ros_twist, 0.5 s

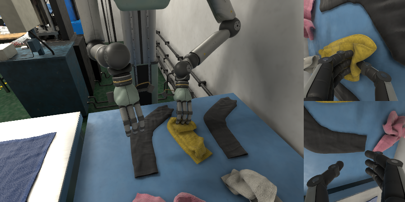R 525 -126 982, 37 6 -93, 92 14 37, 50, tips 0 -35 145, 23 32 146, 0 33 147, -23 33 146. L 435 96 867, 61 -17 -77, -78 2 -62, 10, tips 0 14 145, 23 -11 146, 0 -14 147, -23 -13 147. Base. Camera 898 -130 1378, -77 15 -62, 21 98 -2

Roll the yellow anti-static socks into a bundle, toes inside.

right_twist: {linear: {x: 0.000, y: 0.001, z: 0.000}, angular: {x: 0.00, y: 0.00, z: 0.00}}
right_gripper: {position: 0.050}
right_thumb: {thumb_x: 0.000, thumb_y: 0.000, thumb_z: 0.000}
right_index: {index_x: 0.000, index_y: 0.000, index_z: 0.000}
right_middle: {middle_x: 0.000, middle_y: 0.000, middle_z: 0.000}
right_ring: {ring_x: 0.000, ring_y: 0.000, ring_z: 0.000}
left_twist: {linear: {x: -0.043, y: 0.021, z: -0.002}, angular: {x: 0.00, y: 0.00, z: -0.21}}
left_gripper: {position: 0.007}
left_thumb: {thumb_x: 0.000, thumb_y: 0.000, thumb_z: 0.000}
left_index: {index_x: 0.000, index_y: 0.000, index_z: 0.002}
left_middle: {middle_x: 0.000, middle_y: 0.000, middle_z: 0.000}
left_ring: {ring_x: 0.000, ring_y: 0.000, ring_z: 0.000}
cmd_vel: {linear: {x: 0.000, y: 0.000}, angular: {z: 0.000}}
